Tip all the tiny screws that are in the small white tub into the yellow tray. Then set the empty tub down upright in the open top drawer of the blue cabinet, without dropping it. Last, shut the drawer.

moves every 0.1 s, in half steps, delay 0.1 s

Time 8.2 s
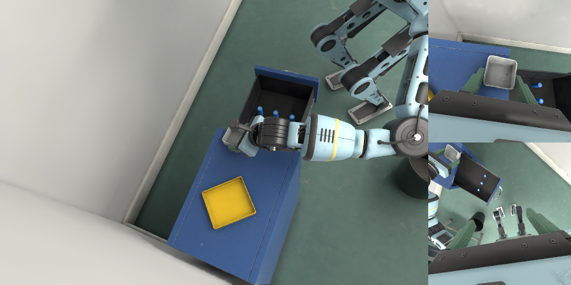C564 R506643424500600500463500593110e490624490 L468734352443576533550500586064e575700327

L500500500500500500495
hold
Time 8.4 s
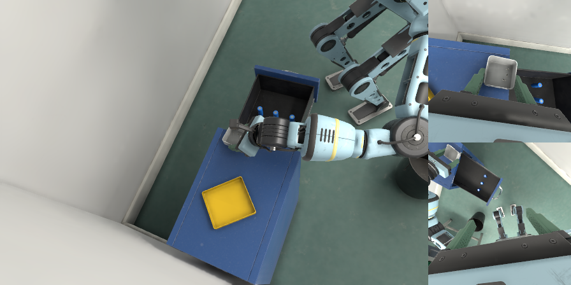C564 R506643424500600500463500593110e490624490 L468734352443576533550500586060e575700327

hold
hold
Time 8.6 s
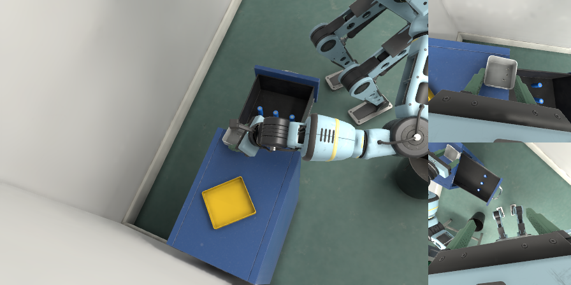C564 R506643424500600500463500593110e490624490 L468734352443576533550500586060e575700327

hold
hold
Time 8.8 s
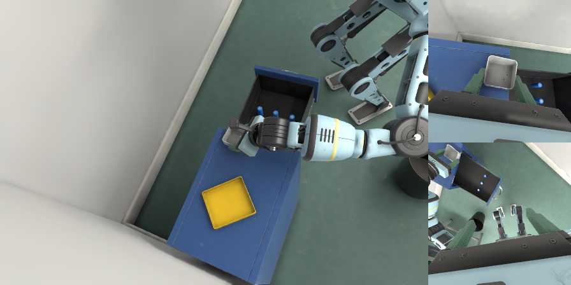C564 R506643424500600500463500593110e490624490 L468734352443576533550500586059e575700327

L501490498
L500480496498502499500
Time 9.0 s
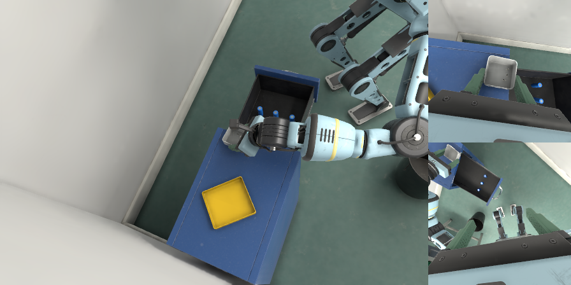C564 R506643424500600500463500593110e490624490 L468734352443576533550500586059e575700327

L497472487492506498500
L495472479487512496500
